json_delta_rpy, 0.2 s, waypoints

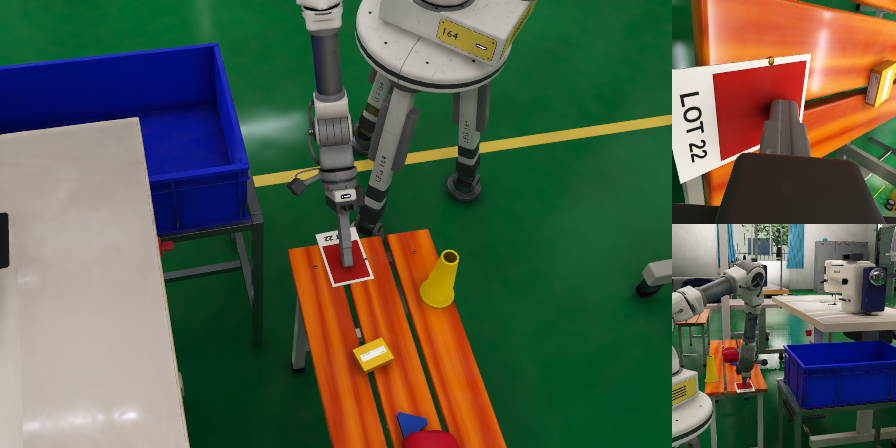R 558 101 468, 48 45 -75, 54 52 66, 0. Camera 1301 380 1667, -54 -23 -81, -49 87 8

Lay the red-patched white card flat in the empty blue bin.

{"arm": {"position": {"x": -22.6, "y": -11.0, "z": -3.3}, "rotation": {"roll": -0.9, "pitch": 1.2, "yaw": -1.5}}}
